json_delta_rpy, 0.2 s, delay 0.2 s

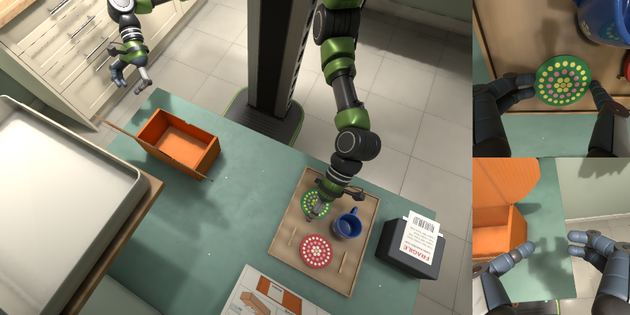R 501 -254 151, 71 -2 -70, -3 -100 0, 45, tips 0 -32 129, 12 31 131, -12 30 130. L 504 419 18, 6 0 -100, 100 -2 6, 83, tips 0 70 146, 12 -30 131, -12 -30 131. Base. Camera 765 316 753, -33 -23 -91, -48 88 -5

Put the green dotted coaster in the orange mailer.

{"left": {"position": {"x": -17.7, "y": 1.4, "z": 1.2}, "rotation": {"roll": -0.1, "pitch": 0.6, "yaw": 0.2}, "grip": 0.54}}
